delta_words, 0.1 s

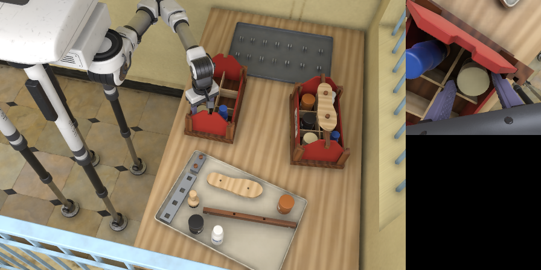R -2 1186 842, 1 100 -2, -85 0 -53, 58. Base. Camera 1279, 0 85 52, 100 0 0

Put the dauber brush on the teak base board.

R up 39 near 1 tipaway 0 B500500500
